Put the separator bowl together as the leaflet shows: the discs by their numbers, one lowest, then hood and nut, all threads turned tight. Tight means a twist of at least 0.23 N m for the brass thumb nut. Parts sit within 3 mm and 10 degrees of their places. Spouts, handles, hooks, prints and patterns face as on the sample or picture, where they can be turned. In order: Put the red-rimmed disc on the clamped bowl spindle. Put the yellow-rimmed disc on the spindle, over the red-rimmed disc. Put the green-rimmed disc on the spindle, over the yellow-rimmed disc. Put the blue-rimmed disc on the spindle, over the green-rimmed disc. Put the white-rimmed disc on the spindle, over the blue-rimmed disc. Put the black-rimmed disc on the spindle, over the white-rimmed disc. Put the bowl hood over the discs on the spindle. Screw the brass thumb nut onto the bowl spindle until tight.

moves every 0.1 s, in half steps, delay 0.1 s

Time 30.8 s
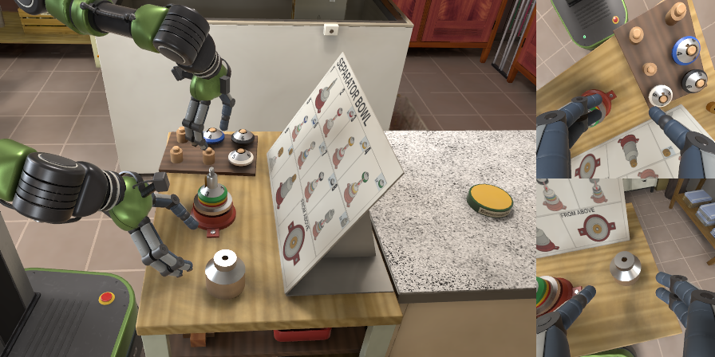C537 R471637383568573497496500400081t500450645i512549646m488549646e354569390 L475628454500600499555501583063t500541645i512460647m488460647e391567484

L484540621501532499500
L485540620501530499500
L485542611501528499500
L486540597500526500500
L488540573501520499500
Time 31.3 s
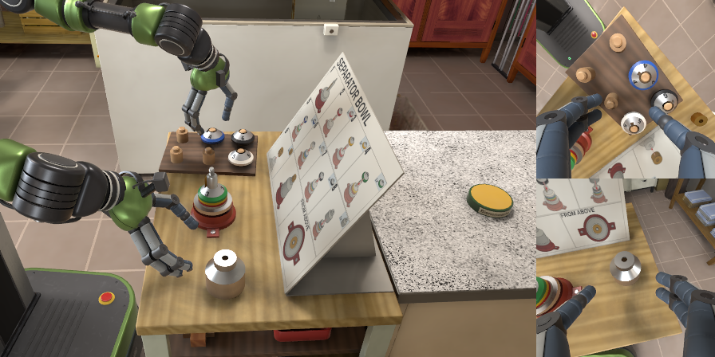C537 R471637383568573497496500400081t500450645i512549646m488549646e354569390 L472637480500600500573500568063t500541645i512460647m488460647e378570494

L492538548501514499500
L495526524
hold
L497504503
L497500500500500500500
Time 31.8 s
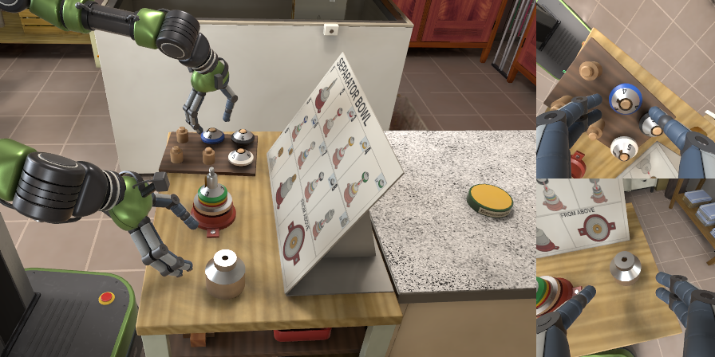C537 R471637383568573497496500400081t500450645i512549646m488549646e354569390 L471644490500600500580500560063t500541645i512460647m488460647e374570496

hold
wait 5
L500500497
hold
hold
L499498501
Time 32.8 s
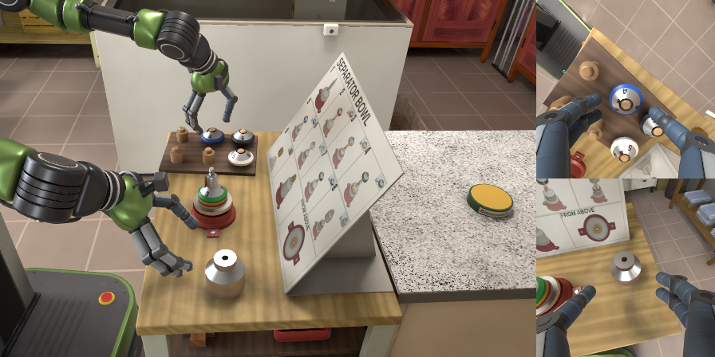C537 R471637383568573497496500400081t500450645i512549646m488549646e354569390 L471644490500600500580500560063t500541645i512460647m488460647e374570496

hold
hold
L497520500
L497540500
L497548500
L500540500
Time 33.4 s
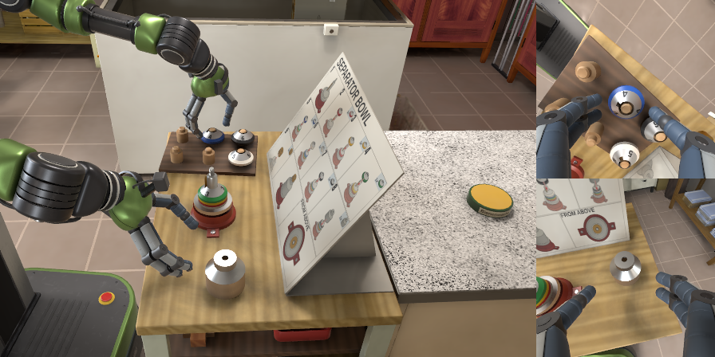C537 R471637383568573497496500400081t500450645i512549646m488549646e354569390 L470648490500600500580500560063t500541645i512460647m488460647e374570496

L500524500
hold
hold
hold
Lt500496500i500504500m500504500
Lt500495500i500505500m500505500
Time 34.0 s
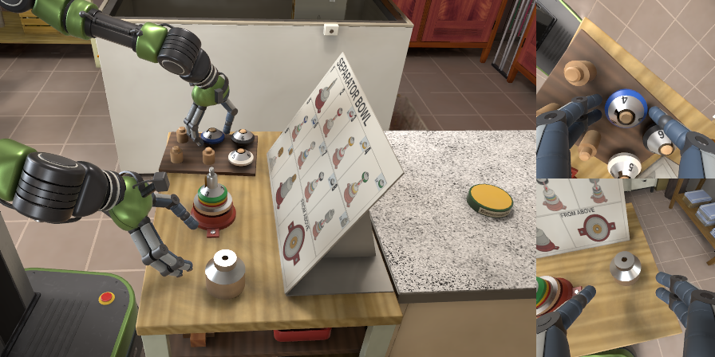C537 R471637383568573497496500400081t500450645i512549646m488549646e354569390 L471652490500600500580500560063t500541645i512460647m488460647e376570496

Lt500495500i500505500m500505500
Lt500495500i500505500m500505500
Lt500501500i500505500m500505500
Lt500499500i500501500m500501500
Lt500494499i500503499m500503499
L499494501t500487498i500506499m500506499
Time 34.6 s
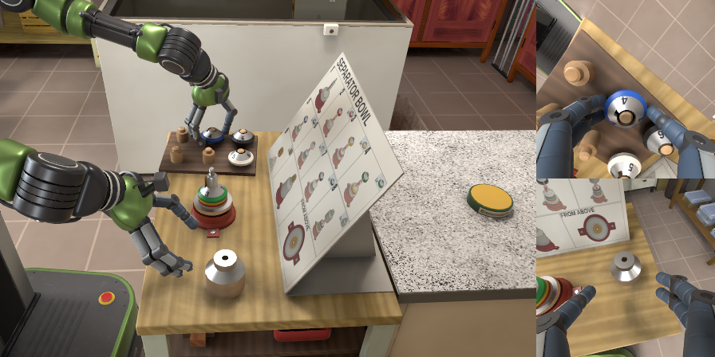C537 R471637383568573497496500400081t500450645i512549646m488549646e354569390 L471652490500600500580500560055t500538646i512466647m488466647e376570496

L499482501t500485497i500510498m500510498
L500466497
L501442480500502500500t500487497i500512498m500512498
L505422455500504500500
L508420422500508500500
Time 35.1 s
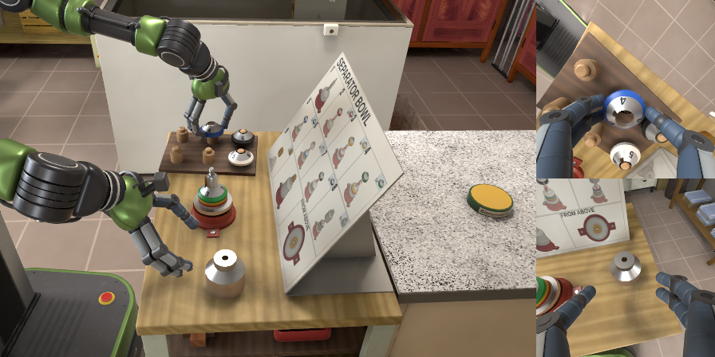C537 R471637383568573497496500400081t500450645i512549646m488549646e354569390 L471646488500600500580500560052t500534645i512466647m488465646e375570496

L510432393500512500500
L512444377500514500500
L512450372500514500500
L512450372499514501500
L511452370499514501500
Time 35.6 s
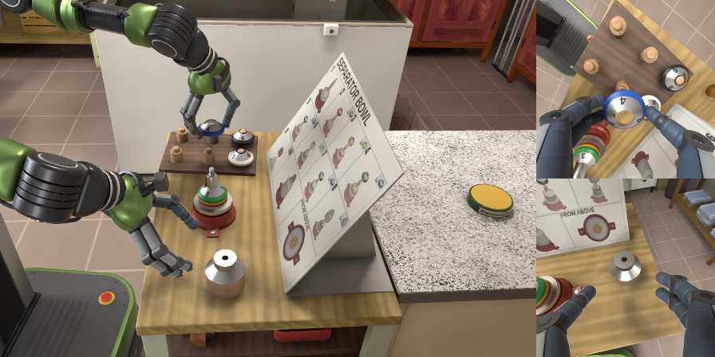C537 R471637383568573497496500400081t500450645i512549646m488549646e354569390 L473633465500600501585499553052t500534645i512466647m488465646e379569493

L513458369497514500500
L513468369497514500500
L512480375497514500500
L511490384500512500500
L508498406500508500500
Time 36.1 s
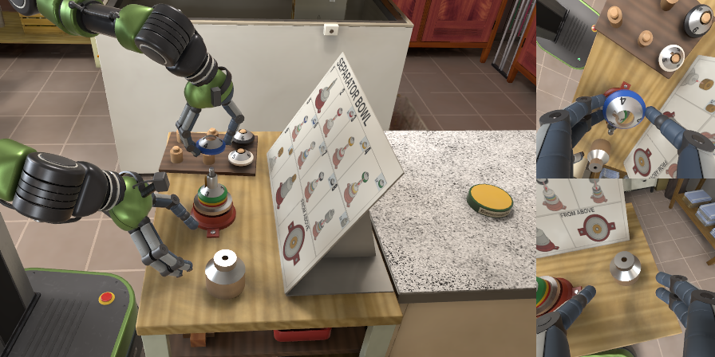C537 R471637383568573497496500400081t500450645i512549646m488549646e354569390 L476626438500600500590500544052t500534645i512466647m488465646e390567483

L506500429500506500500
L502500460
hold
hold
hold
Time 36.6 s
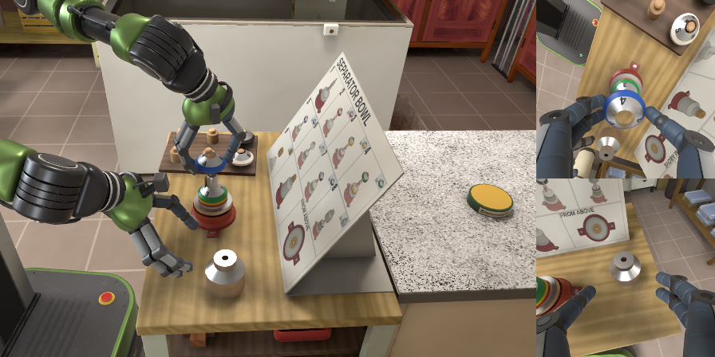C537 R471637383568573497496500400081t500450645i512549646m488549646e354569390 L477626426500600501591500541052t500534645i512466647m488465646e396564475

L500498503
hold
hold
hold
L499520501500500497500
L498540504500498494500
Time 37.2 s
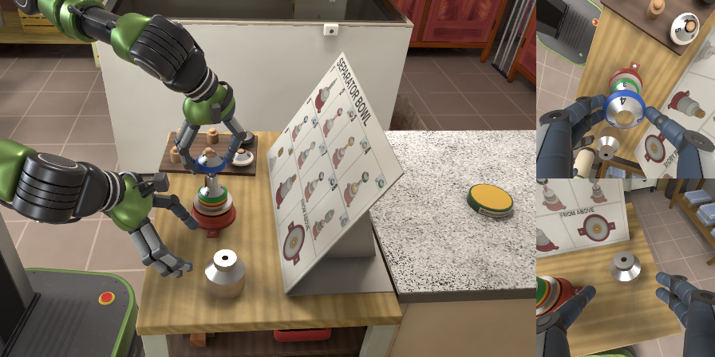C537 R471637383568573497496500400081t500450645i512549646m488549646e354569390 L478626426500600500591500541052t500534645i512466647m488465646e396564475

L498554504502498493500
L498554504
L499548501
L499542501
L499536501
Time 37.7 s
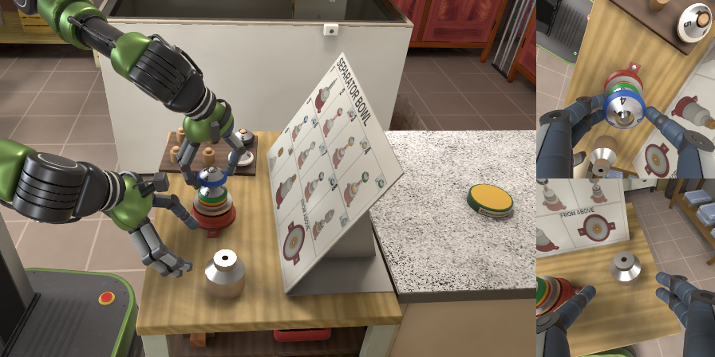C537 R471637383568573497496500400081t500450645i512549646m488549646e354569390 L478636426503600501591497541052t500534645i512466647m488465646e396563474

L497532503
L499524501
L499516501
L499508501
hold
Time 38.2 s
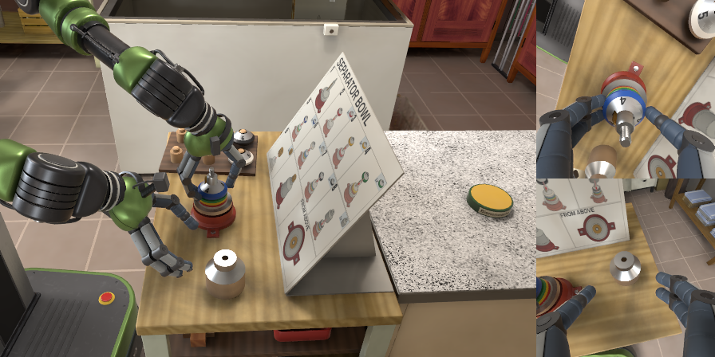C537 R471637383568573497496500400081t500450645i512549646m488549646e354569390 L478642426503600501591497541052t500534645i512466647m488465646e397563473

hold
Lt500491499i500509499m500509499
Lt500497500i500503500m500503500
Lt500501500i500499500m500499500
L499494501t500502500i500498500m500498500
L499472501500502500500t500503500i500497500m500497500
